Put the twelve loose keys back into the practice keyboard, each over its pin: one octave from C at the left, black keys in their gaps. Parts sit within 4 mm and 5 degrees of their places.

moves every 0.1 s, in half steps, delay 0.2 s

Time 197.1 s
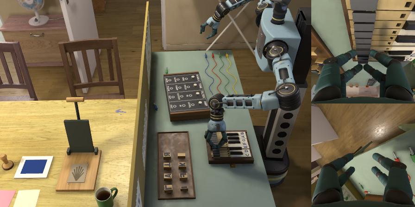C542 R574782737458589517573544447042t519471631i519529631m481529631r481471631e668717755 L560799503500591459600499498026t519521631i519479631m481492626r481508627e628723503

L502504501
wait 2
Lt500494498i500510497
Lt500499500i500502500
Lt500502500i500498500m500498500r500502500
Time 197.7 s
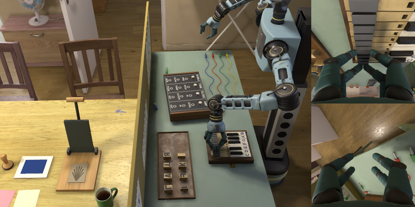C542 R574782738458589517573544447042t519471631i519529631m481529631r481471631e668717755 L560800504501591459600498498027t519521631i519478631m481492626r481508627e627724503

Lt500504500i500497500m500496500r500504500
Lt500506500i500495500m500491502r500509502
Li500495500m500488503r500513503
Lt500502500i500498500m500488503r500513503
Lm500490502r500510502
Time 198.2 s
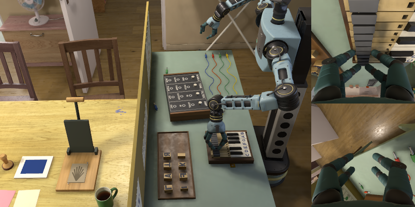C542 R574782737458589517573544447042t519471631i519529631m481529631r481471631e668717755 L560801504501591459600498497036t519526631i519474631m481486627r481514628e627724503

L502494501t500502500i500498500m500491502r500508502
L502480501r500506501
L502458501m500496501
L502426501
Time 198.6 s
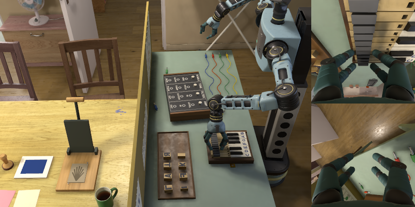C542 R574782737458589517573544447042t519471631i519529631m481529631r481471631e668717755 L560800504501591459600498497040t519528631i519472631m481474630r481526631e627724503

L502402501e520494497
L503386499e521496495
L503386499e513498499
L503402499e506498500
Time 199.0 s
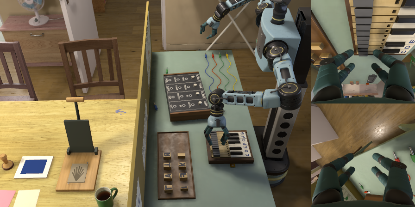C542 R574782737458589517573544447042t519471631i519529631m481529631r481471631e668717755 L560789504500591459600498497042t519529631i519471631m481471631r481529631e630722502

L503428499
L502458501
hold
hold
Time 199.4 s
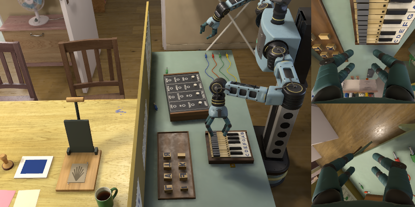C542 R574782738458589517573544447042t519471631i519529631m481529631r481471631e668717755 L560775504500591459600499497042t519529631i519471631m481471631r481529631e633722502

hold
hold
hold
hold
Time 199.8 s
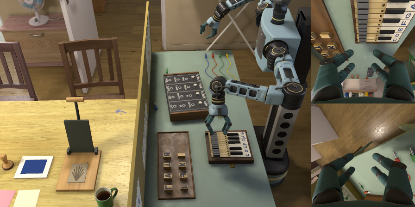C542 R574782737458589517573544447042t519471631i519529631m481529631r481471631e668717755 L560773504501591459600498497042t519529631i519471631m481471631r481529631e632722502

hold
hold
hold
hold
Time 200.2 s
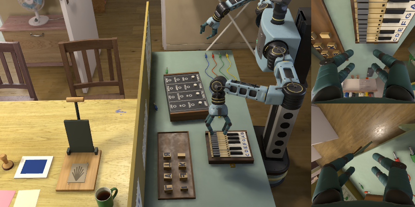C542 R574782737458589517573544447042t519471631i519529631m481529631r481471631e668717755 L560773504501591459600498497042t519529631i519471631m481471631r481529631e632722502

hold
hold
hold
hold
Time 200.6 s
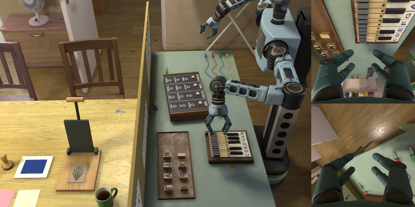C542 R574782737458589517573544447042t519471631i519529631m481529631r481471631e668717755 L560773504501591459600498497042t519529631i519471631m481471631r481529631e632722502

done
